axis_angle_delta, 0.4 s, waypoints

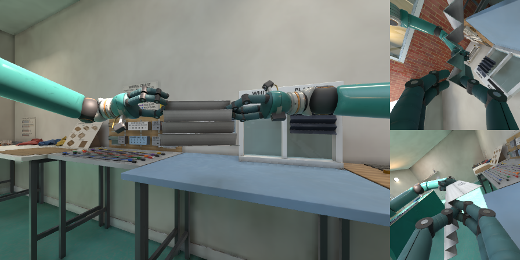R 593 -96 1041, 13 99 -7, 89 -15 -43, 0, tips 0 0 143, 12 4 145, -12 3 145. L 601 84 1056, -12 -99 7, 87 -14 -47, 19, tips 0 19 145, 12 -18 146, -12 -18 146. Base. Head 0 0. Camera 186 0 983, 100 0 0, 0 -100 0

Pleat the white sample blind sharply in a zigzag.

right position: 0.0 0.0 0.0; thumb: 0.0 2.7 -2.0; index: 0.0 -2.4 -1.3; middle: 0.0 -2.2 -1.3
left position: -0.1 -0.2 -0.5; rotation: -0.08 0.99 0.07 7.9; gripper: 1.2; thumb: 0.0 -0.4 0.0; index: 0.0 0.5 0.0; middle: 0.0 0.4 0.0
base: 0.0 0.0 0.0
